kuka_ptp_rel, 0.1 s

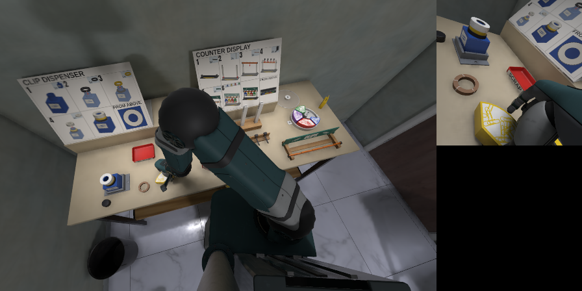R joints -64 42 128 -28 15, 247 438 36, -13 10 -99, 62 79 0, 42, tips 15 8 124, 16 85 126, 7 43 74. Torso joints 672. Base. Head 2 62. Camera 4 176 804, 47 2 -88, 4 -100 0

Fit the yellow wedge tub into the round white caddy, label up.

PTP_REL {A1 -0.03, A2 0.10, A3 -0.08, A4 -0.02, A5 0.03}
GRIP(41.5)
